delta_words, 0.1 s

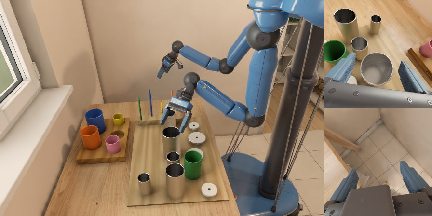R -30 703 1488, -45 87 18, 47 6 88, 94. L 10 648 835, -44 68 -58, -80 0 60, 94. Base. Camera 1587, -3 55 83, 100 5 0

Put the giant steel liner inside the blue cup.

R right 0 L left 3 down 13 B500500500
